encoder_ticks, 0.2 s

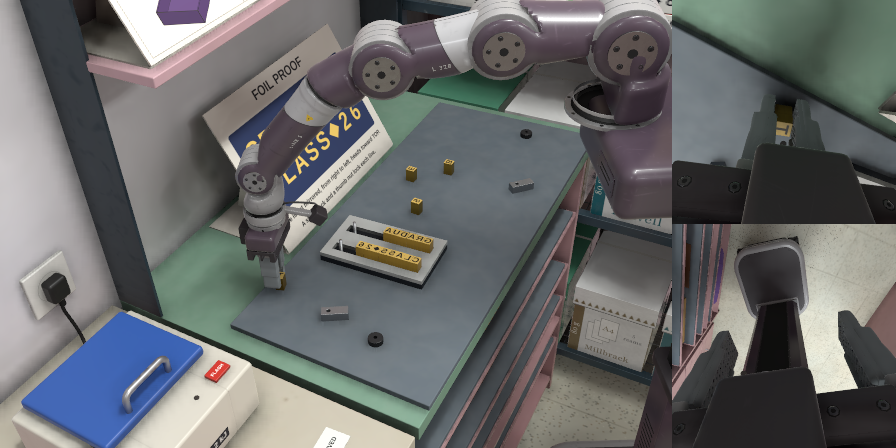R joints -27 -4 29 139 0 17 27, 236 -98 1153, 0 0 -100, 0 -100 0, 94. L joints 85 89 0 51 0 40 -6, 105 710 897, 0 1 -100, 98 -19 0, 17. Torso joints 912. Base. Camera -892 524 1783, 79 6 -61, 2 -100 -7
1743,1998,2373,3625,2049,2244,2352,94,3015,3059,2052,2623,2045,2500,1981,17,912,0,0,2048

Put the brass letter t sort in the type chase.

1744,1998,2373,3626,2049,2244,2351,94,3015,3028,2059,2651,2045,2496,1981,0,912,0,0,2048
